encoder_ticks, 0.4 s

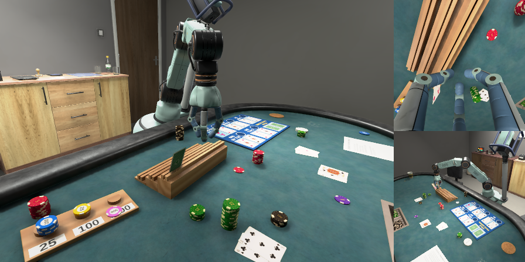R joints 42 28 65 11 77 -44, 454 -370 919, 4 2 -100, 100 0 4, 24, tips 0 -20 147, 17 10 147, -17 10 147. Torso joints 94. Base. Camera 774 -858 1148, -55 76 -35, 80 60 5
2530,2367,2790,2175,2920,1547,24,0,-20,147,17,10,147,-17,10,147,94,0,0,2048

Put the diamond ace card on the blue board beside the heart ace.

2619,2459,2648,2230,2947,1453,24,0,-20,147,17,10,147,-17,11,146,94,0,0,2048
